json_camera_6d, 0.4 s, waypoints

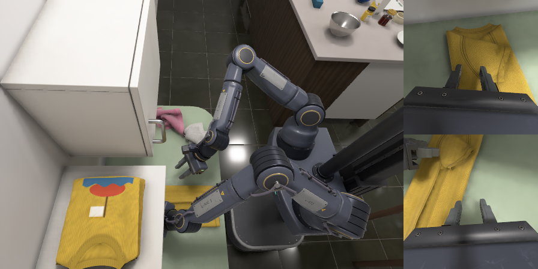R -86 150 908, -63 59 51, -39 -80 45, 37. L -211 308 837, -75 18 63, 24 -82 52, 37. Base. Camera 1735, 9 -51 -85
{"right": {"position": [-0.086, 0.150, 0.908], "rotation": [-0.674, -0.078, -0.735, -0.393, -0.804, 0.445], "gripper": 0.037}, "left": {"position": [-0.211, 0.308, 0.837], "rotation": [-0.611, -0.545, -0.575, 0.245, -0.820, 0.518], "gripper": 0.037}, "base": [0.000, 0.000, 0.000]}

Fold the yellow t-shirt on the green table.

{"right": {"position": [-0.237, 0.177, 0.904], "rotation": [-0.541, -0.174, -0.823, -0.412, -0.798, 0.440], "gripper": 0.042}, "left": {"position": [-0.284, 0.331, 0.816], "rotation": [-0.548, -0.573, -0.609, 0.267, -0.810, 0.522], "gripper": 0.042}, "base": [0.000, 0.000, 0.000]}
